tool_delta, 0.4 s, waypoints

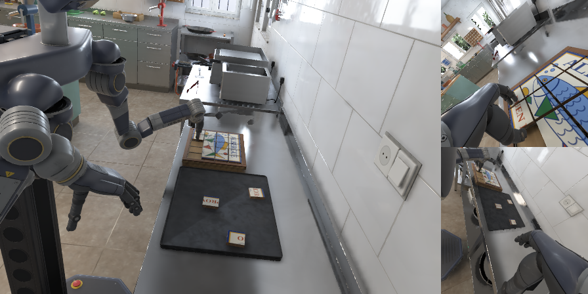R -183 441 516, 0 100 0, 76 0 66, 96, tips 15 -12 123, 21 106 124, 4 106 125, -13 107 122, -28 104 102. L -27 678 1444, 0 99 15, -1 15 -99, 59, tips 14 -9 124, 24 -83 125, 6 -83 125, -10 -42 56, -22 -42 51. Base. Camera 715, 6 45 89, 99 -12 0

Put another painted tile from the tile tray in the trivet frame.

R500500500 L506534471499502514514t501506500i500493500m500492500r500501506l501503507 B500500500
